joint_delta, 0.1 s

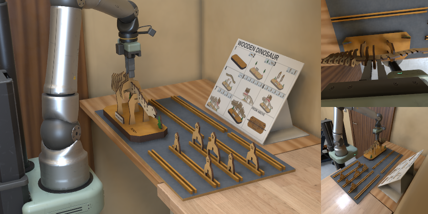R joints -42 9 -2 102 1 68 41, 378 291 202, 0 0 -100, -1 -100 0, 13. Torso joints 513. Base. Camera -283 -1441 750, 38 86 -34, 91 -42 -3

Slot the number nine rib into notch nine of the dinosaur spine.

R501493501479500528501500 B500500500
